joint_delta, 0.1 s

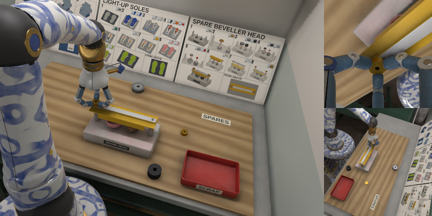R joints -50 8 -44 114 7 60 164, 425 61 134, 0 0 -100, -95 -32 0, 20, tips 0 -19 131, 15 9 132, -15 9 131. Torso joints 488. Base. Camera -146 -237 721, 73 10 -67, 25 -96 13

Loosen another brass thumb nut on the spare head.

R502499503499499501481485t500505497i491495494m508495495 B500500500
